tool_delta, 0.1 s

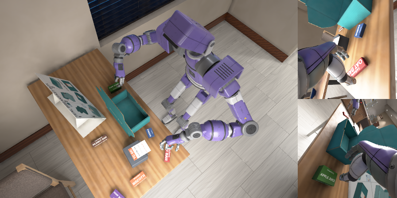R -193 1169 741, -41 89 -21, 42 -3 -91, 57, tips 15 11 125, 24 83 126, 6 83 125, -10 40 66. L 149 1234 301, -12 89 -44, 99 6 -14, 69, tips 15 -5 125, 24 -88 126, 6 -89 125, -10 -40 66. Base. Camera 1291, 2 89 46, 100 -2 0

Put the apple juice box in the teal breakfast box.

R515474530497501489526t500487500i500513500m500512500r500500500 L501499504t500500500i500500500m500500500r501500500 B500500500
